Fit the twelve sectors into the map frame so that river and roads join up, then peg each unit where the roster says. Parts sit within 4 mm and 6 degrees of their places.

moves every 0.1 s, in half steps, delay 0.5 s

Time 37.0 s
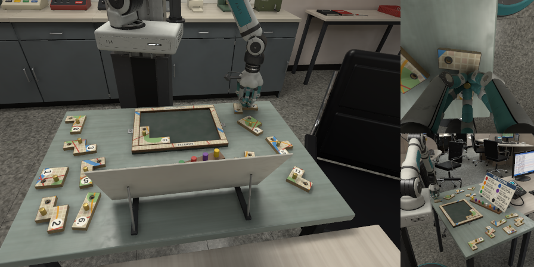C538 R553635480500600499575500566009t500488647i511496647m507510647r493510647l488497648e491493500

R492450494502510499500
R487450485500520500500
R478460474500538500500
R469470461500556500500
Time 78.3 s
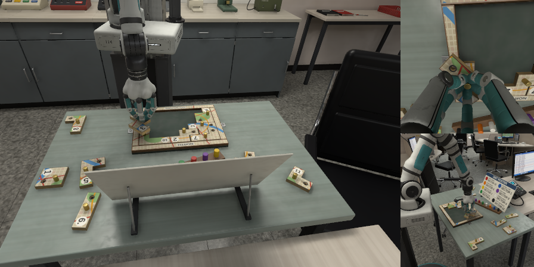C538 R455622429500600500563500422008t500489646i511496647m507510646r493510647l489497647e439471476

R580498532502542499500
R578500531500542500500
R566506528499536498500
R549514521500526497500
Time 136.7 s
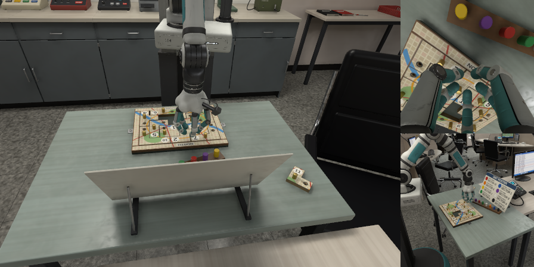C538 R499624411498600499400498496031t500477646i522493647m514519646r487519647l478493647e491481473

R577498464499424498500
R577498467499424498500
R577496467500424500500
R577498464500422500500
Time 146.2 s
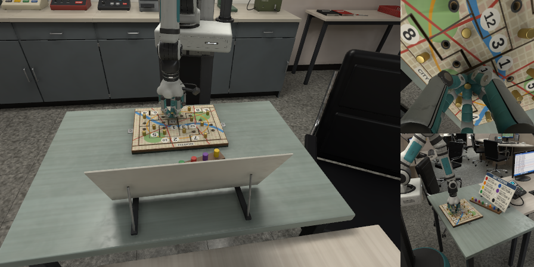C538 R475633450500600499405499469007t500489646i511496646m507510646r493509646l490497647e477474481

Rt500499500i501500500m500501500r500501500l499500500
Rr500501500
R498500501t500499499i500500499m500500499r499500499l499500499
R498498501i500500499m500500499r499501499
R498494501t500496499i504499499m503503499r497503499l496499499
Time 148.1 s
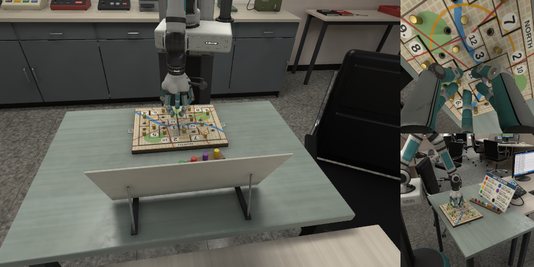C538 R483624439500600500406500466034t500475646i524492647m515520647r485520647l476493647e483471485

R564498415499492498500
R558498423500494500500
R550498435500494500500
R538504449499496498500
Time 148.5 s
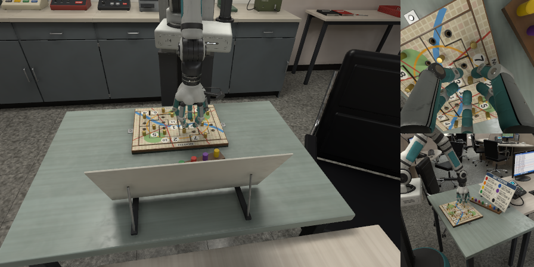C538 R497624421499600500408499461034t500475646i524492647m515520647r485520647l476493647e490478477

R527512464499496498500
R516512479
R508506491
R503502497
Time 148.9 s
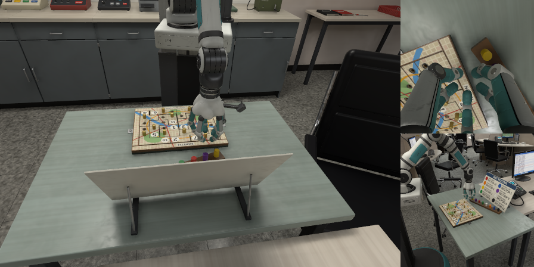C538 R511624403499600500410499456034t500475646i524492647m515520647r485520647l476493647e496487469

hold
hold
hold
hold
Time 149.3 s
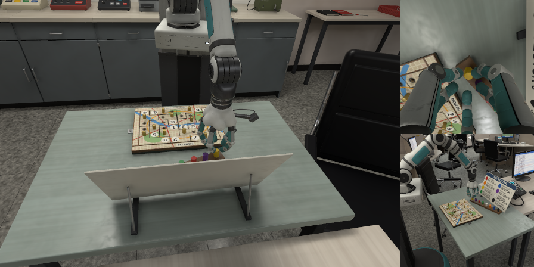C538 R516626396499600500411500454034t500475646i524492647m515520647r485520647l476493647e498491466

hold
R497496503
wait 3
R498514504t500503500i497501500m498497500r502497500l503501500
R498530504t500505500i495502500m497496500r503496500l505501500
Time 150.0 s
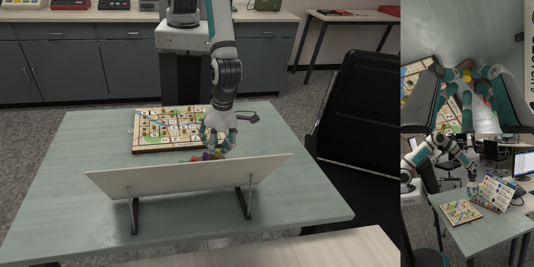C538 R517627396500600500411500454034t500475646i524492647m515520647r485520647l476493647e499492466

R497534503m497496500r503496500
R498526501t500505500i495502500m497496500r503496500l505501500
R498514501t500505500i495502500m497496500r503496500l505502500
Rt500505500i495502500m497496500r503496500l505502500
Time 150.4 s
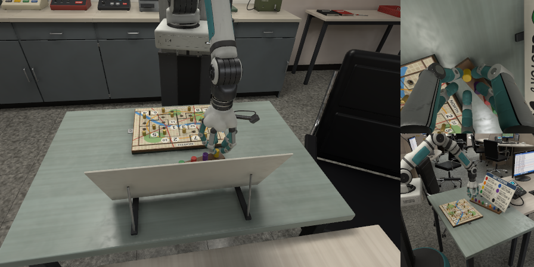C538 R516628396500600500411500454033t500476646i524492647m514520647r485520647l476493647e499492465

Rt500505500i495502500m497495500r503496500l505502500
Rt500505500i494502500m497495500r503495500l506502500
Rt500500499i499500499m499499499r501499499l506502499
Rt500505497i491502495m495493495r505493495l508503495
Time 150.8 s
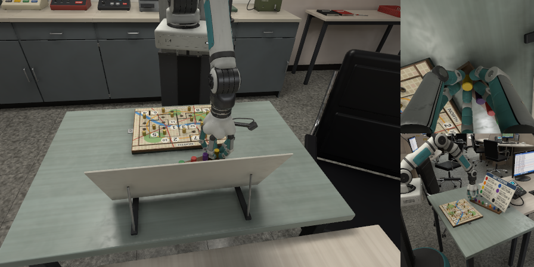C538 R516634396500600500411500454021t500482647i518494647m511515647r489515647l482494647e499496463

Rt500511493i484505489m490486489r510487489l515505489
Rr509487491
hold
Ri485505491m491487491
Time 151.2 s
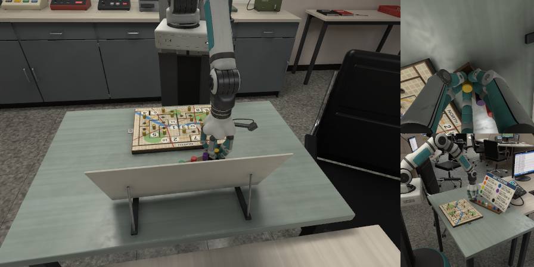C538 R516634396500600500411500454015t500485647i515496648m509513648r491513648l486495648e499496463

R497494503
R498482501
R500468503
R501456510
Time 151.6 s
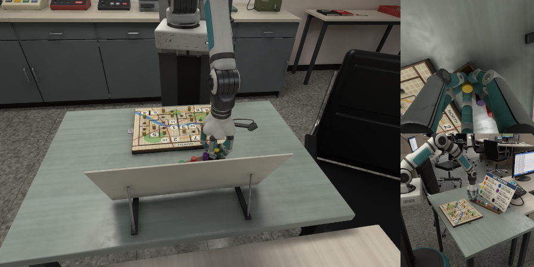C538 R516634396500600500411500454013t500486646i514496646m509512646r492511646l487496646e499496463

R497450521500498500500
R495454538500496500500
R495462556502494499500
R496478576502492499500
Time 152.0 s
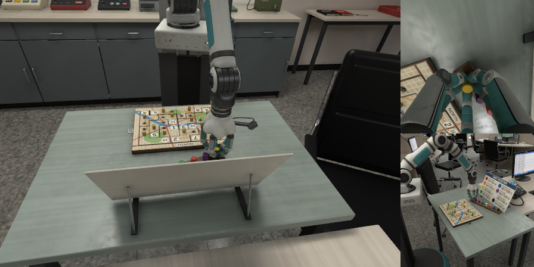C538 R516629396500600500411500454013t500486646i514496646m509512646r492511646l487496646e499494464

R495492590500490500500
R494498592500490500500
R496500585500490500500
R496506569500492500500
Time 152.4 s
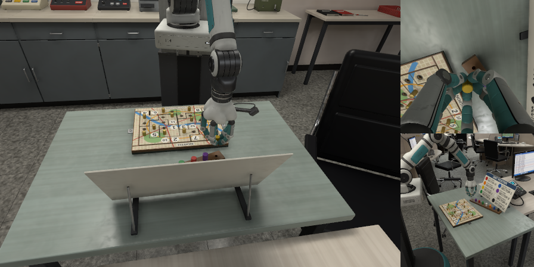C538 R516621403500600500413500451013t500486646i514496646m509512646r492511646l487496646e498485471

R496516551501494502500
R497530531
R497540518502498499500
R498528510
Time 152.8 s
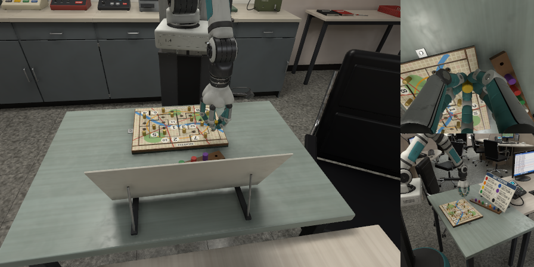C538 R515621422500600499417500445013t500486646i514496646m509512646r492511646l487496646e497476480

R498510504i485504491r509489493l514504492
hold
hold
R498504501
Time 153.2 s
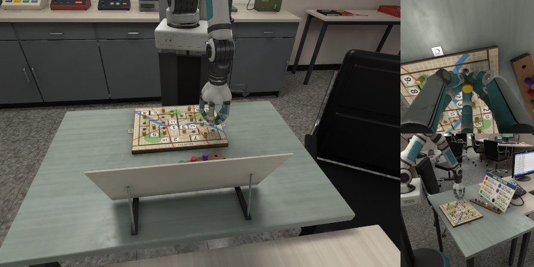C538 R515627429500600500418500442013t500486646i514496646m509512646r492511646l487496646e499477480

R498512501
R500514503
R498514501
R498512501
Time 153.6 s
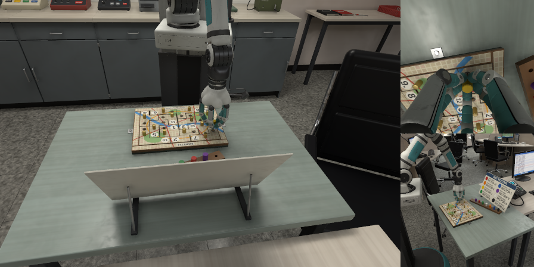C538 R515628430500600500418500442013t500486646i514496646m509512646r492511646l487496646e499478479

R498510501
hold
hold
hold
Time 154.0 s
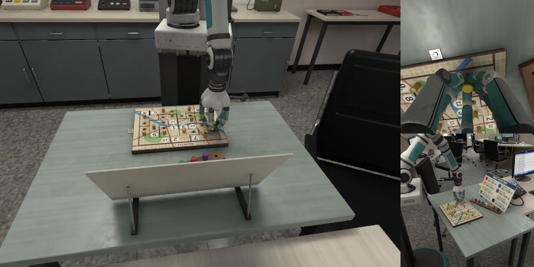C538 R515631429500600500418500442013t500486646i514496646m509512646r492511646l487496646e499480477

R497500503t500505497i492502496m496493496r504494496l507502496
R497502503t500499500i499500500m500499500r500499500l501500500
Ri501500500m500501500r500501500l499500500
R500500503m500501500r500501500
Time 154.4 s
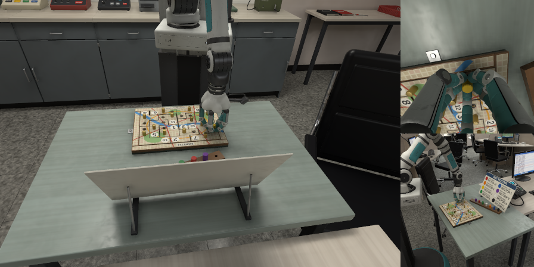C538 R515633429500600500418500442013t500486646i514496646m509512646r492511646l487496646e500481476

Rt500500499i501500499m500501499r500501499l499500499
R498498501t500499500m501501500r499501500
R498494501t500495500i505498500m503504500r497504500l495498500
R498488501t500490500i509497500m506507500r494508500l491497500
R498470504t500492500i507497500m505506500r495506500
R497454503m503504500l495498500
R496456495
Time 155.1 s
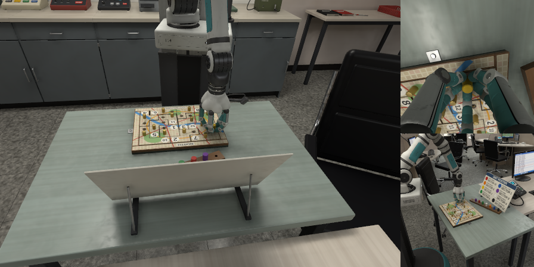C538 R515633429500600500418500442017t500484646i516495646m510514647r491513646l485495646e500481476

R496470485500502500500
R493486470500504500500
R488494455500504500500
R485498439500506500500
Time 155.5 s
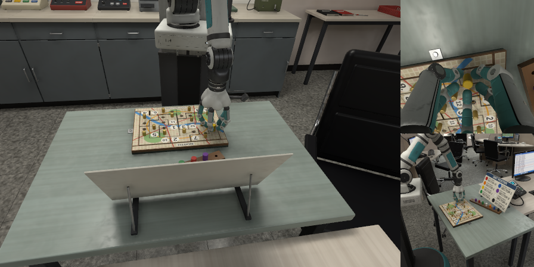C538 R515628430500600500418500442034t500475646i523492646m515520647r486520647l477492646e499477479

R482498426500508500500
R480498415500510500500
R479498410500510500500
R480498417498508501500
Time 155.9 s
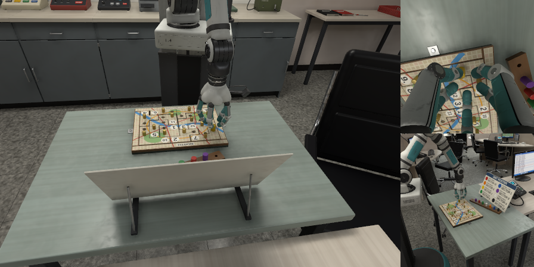C538 R514624423500600500417500444034t500475646i524492646m515520647r485520647l476492646e497477479

R483500430498506501500
R488506445499506498500
R489512459499504498500
R493510477
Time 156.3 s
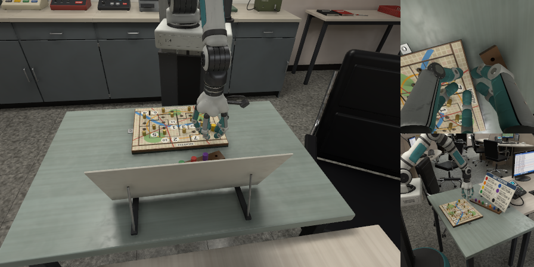C538 R510624405500600500414500450034t500475646i524492646m515520647r485520647l476492646e495484471

R497506490498502501500
R497502497
hold
hold
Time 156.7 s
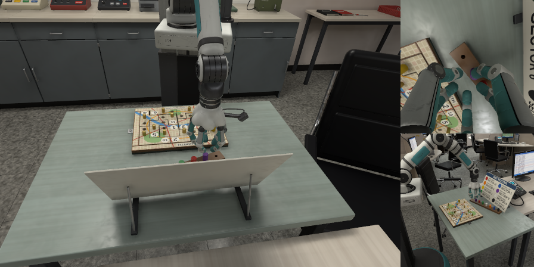C538 R507625393500600501412501453034t500475646i524492646m515520647r485520647l476492646e494492464

hold
R498514501t500503500i497501500m498497500r502497500l502501500
R498530501t500504500i496502500m497496500r503496500l504501500
R498534501t500504500m497496500r503496500
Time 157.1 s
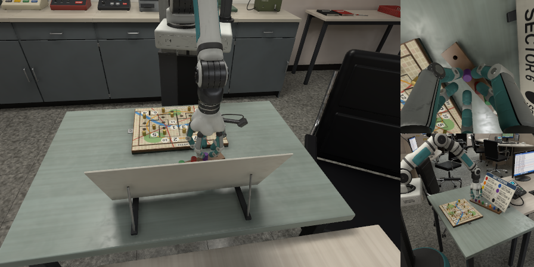C538 R507627391500600500411500454034t500475646i524492646m515520647r485520647l476492646e494493463

R500528503t500504500i496502500m497496500r503496500l504501500
R498514504t500504500i495501500m497496500r503496500l504502500
Rt500504500i495501500m497496500r503496500l504502500
Rt500504500i495501500m497496500r504495500l504502500
R498498501t500504500i495502500m497495500r504495500l504501500
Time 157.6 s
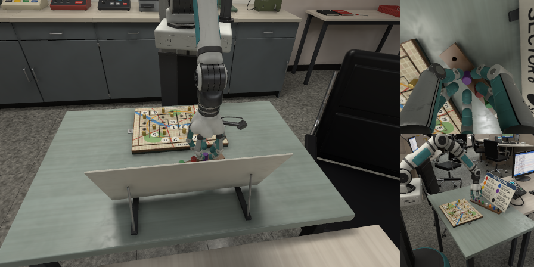C538 R507631391500600500411500454028t500478646i521493646m513518647r487518647l479493646e494496461

Rt500504500i495502500m496495499r504495499l505501500
Rt500499500i500500499m499499499r501499499l505501500
Rt500505497i492503495m495493495r506492494l507502496
Rt500511494i484505490m490486490r511485489l514505491
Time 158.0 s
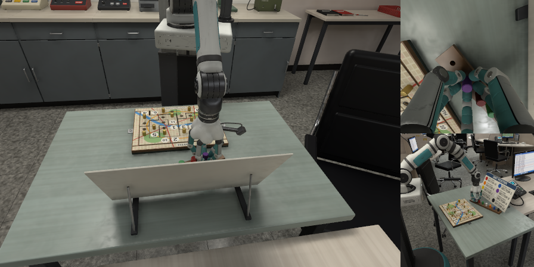C538 R507634391500600500411500454018t500482646i516495647m510513647r490513647l483495646e494498461

Rt500516491i478507486m486482486r514481485l520507486
Rl519507487
R498494501
R498482501l519506487
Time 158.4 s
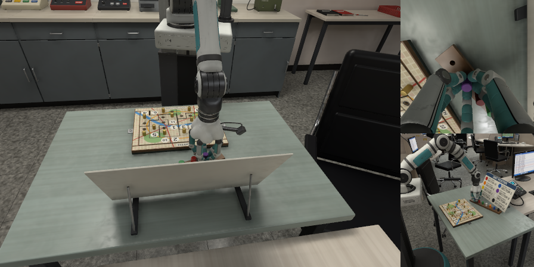C538 R507634391500600500411500454015t500483647i515495647m509512648r491512648l485495648e494498460

R498466504
R499454511
R498450520
R496454535500502500500
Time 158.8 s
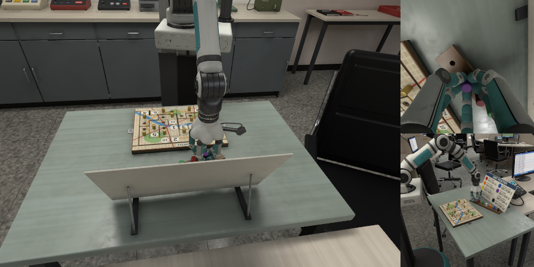C538 R507633391500600500411500454012t500485646i514495646m508510647r492510647l486496646e494498461

R493464553500504500500
R494478573500506500500
R493490587500506500500
R492498599502508499500
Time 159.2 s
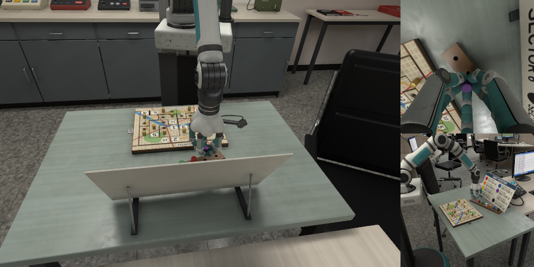C538 R507624393500600500411500454012t500485646i514495646m508510647r492510647l486496646e494491465

R491498604502508499500
R491498607500508500500
R490498606500508500500
R490500597502508499500
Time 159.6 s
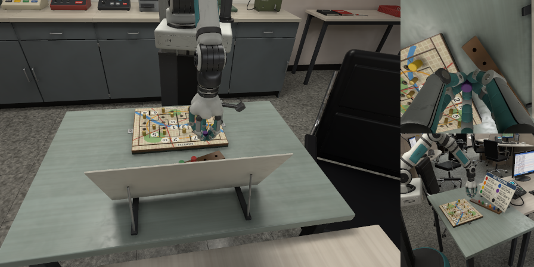C538 R506621407500600499409499458012t500485646i514495646m508510647r492510647l486496646e493481474

R493500585502506499500
R495506565501504502500
R496516548501504502500
R496532529m488483487
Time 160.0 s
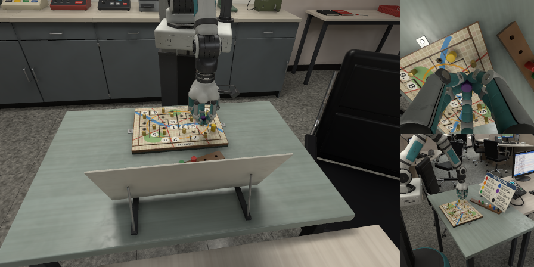C538 R504621429500600499407500463012t500485646i514495646m508510647r492510647l486496646e492473484

R496540517
R496528508
R498510504
hold
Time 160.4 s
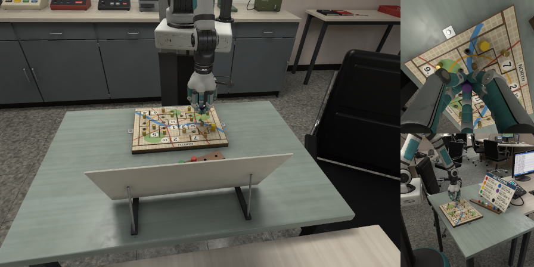C538 R503622443500600500406500467012t500485646i514495646m508510647r492510647l486496646e492469489

hold
R498504501
R497512500
R497516500r513483487
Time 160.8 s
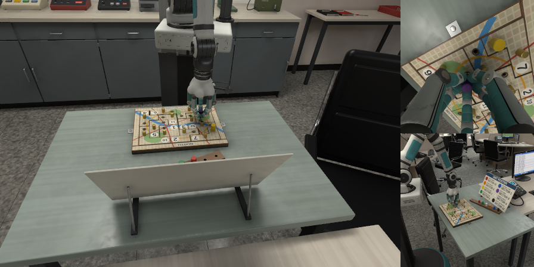C538 R503628445500600500406500467012t500485646i514495646m508510647r492510647l487496646e493472485

R498514501499500498500
R498512501
R498510504
R498504501
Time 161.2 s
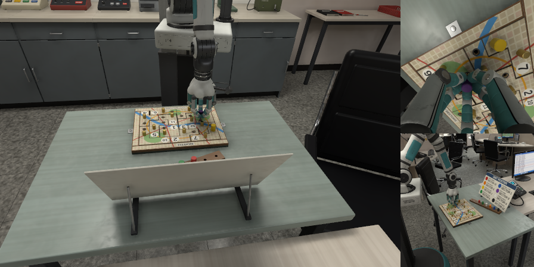C538 R503630445500600500406500467012t500485646i514495646m508510647r492510647l487496646e493473483

R498500501
hold
hold
R498502501t500508496i489503494m494491494r507491494l510503494
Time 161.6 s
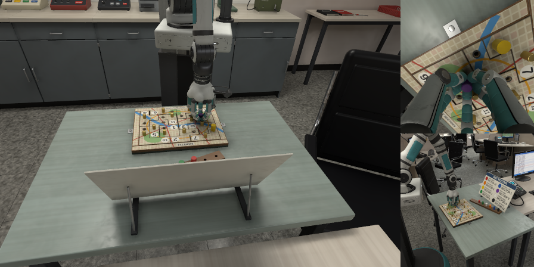C538 R503633445500600500406500467012t500485646i514495646m508510647r492510647l487496646e494475481

R498504501t500501500i499500500m500499500r500499500l501500500
Rt500499500i501500500m500501500r500501500l499500500
R498502501m500501500r500501500
Rt500499499i501500499m500501499r500500499l500500499
R498498501m501501499r499501499l499500499
R498494501t500495499i505498499m503504499r497504499l496498499
R498488501t500490500i509497500m506508500r493510499l491497500
R498470504t500492501r494508500
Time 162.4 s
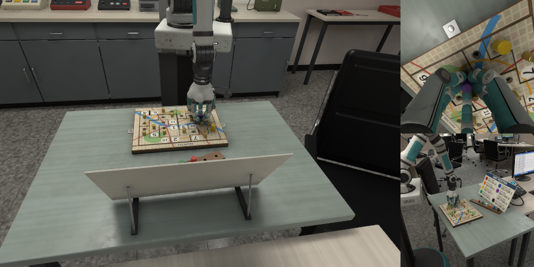C538 R503633445500600500406500467015t500483647i515495647m509512647r491512648l485495647e494475480

R498454501t500497501i505498501r496505501l495498501
R498456494
R496470483
R495486463500498500500
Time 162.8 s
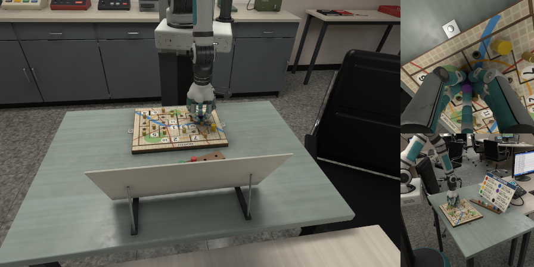C538 R503633445500600500406500467020t500480646i517494646m510514646r490514646l483494646e494475481

R493494445500496500500
R492498426500494500500
R491498408500492500500
R489498397500492500500
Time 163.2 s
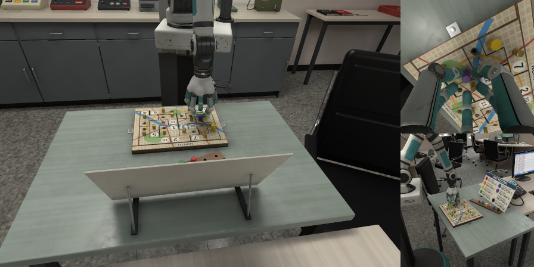C538 R503625444500600499406500467035t500475647i524492647m515520647r485521647l476492646e492470487

R488498390500492500500
R488498387498492501500
R488498390498492501500
R489498400499492498500
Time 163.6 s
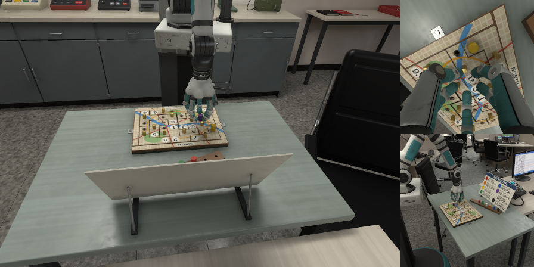C538 R501624428500600500407500463035t500475647i524492647m515520647r485521647l476492646e491475481

R490500414499494498500
R493506433497496500500
R496512451498496501500
R497510471
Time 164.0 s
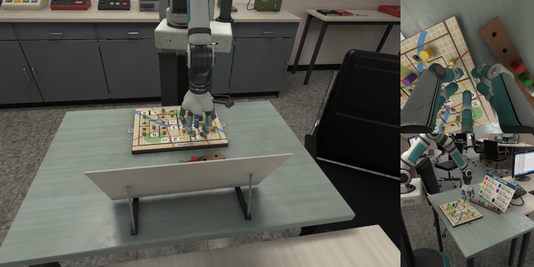C538 R500624406500600500409500458035t500475647i524492647m515520647r485521647l476492646e490484470

R496506485
R496502495
hold
hold
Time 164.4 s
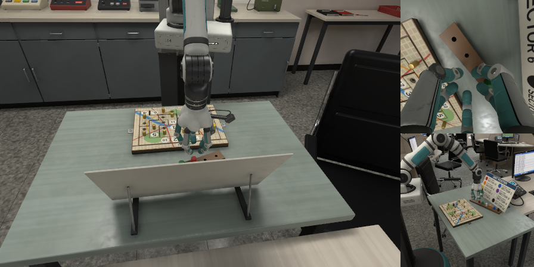C538 R498625389500600500411500454035t500475647i524492647m515520647r485521647l476492646e489493462

hold
R500514503t500504500i497501500m498497500r503496500l503501500
R500530503t500505500i495502500m497496500r504495500l504502500
R500534503t500505500m497496500l505502500
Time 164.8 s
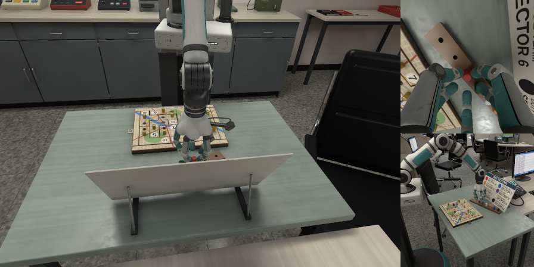C538 R498627386500600500411500454035t500475647i524492647m515520647r485521647l476492646e489495461

R498526501t500505500i495502500m497496500r504495499l505502500
R497514503t500505500i495502500m497496500r504495499l505501500
Rt500505500i495502500m497496500r504495500l505502500
Rt500505500i494502500m497496500r503496500l505502500
R500498503t500501500i494502500m497495500r500499500l505502500
